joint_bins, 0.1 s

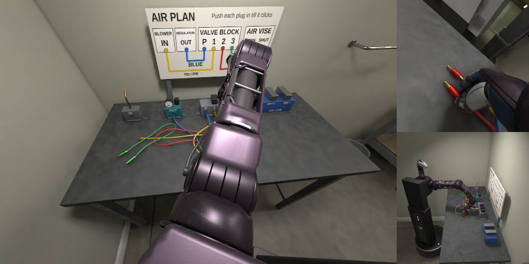R joints 4 110 -80 78 -34 65 2, 61 -572 15, -4 -14 -99, -51 86 -10, 6, tips 13 29 104, 20 51 105, 4 44 105, -8 34 49, -18 34 44. Torso joints 662. Base. Head -71 48. Camera 75 -78 532, 22 -63 -74, -95 -32 0

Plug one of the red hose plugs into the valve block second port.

128 128 128 129 128 128 128 94 128 124 128 128 130 127 128 132 128 128 128 128 129 128 131 128 128 128 128 128 128
